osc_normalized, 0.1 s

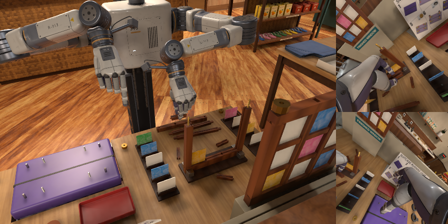R 524 -210 347, 0 0 -100, 100 0 0, 72, tips 15 -12 123, 15 105 124, 6 43 74, -10 40 66, -22 39 60. L 527 -15 203, 0 0 -100, -100 4 1, 2, tips 15 -34 124, 16 -57 125, 7 -44 64, -10 -42 57, -22 -41 51. Base. Camera 1133 -299 719, -74 29 -60, 39 92 -3

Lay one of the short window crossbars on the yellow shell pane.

[0.000, 0.000, 0.000, 0.000, 0.000, 0.000, -0.49, 0.000, 0.000, 0.000, 0.000, 0.000, 0.000, 0.000, 0.000, 0.000, 0.000, 0.000, 0.000, 0.000, 0.000, 0.000, 0.112, 0.045, 0.080, 0.000, 0.004, 0.016, 0.99, 0.000, 0.000, 0.000, 0.000, 0.000, 0.000, 0.000, 0.000, 0.000, -0.005, -0.009, -0.009, 0.000, 0.000, 0.000, 0.000, 0.000, 0.000]
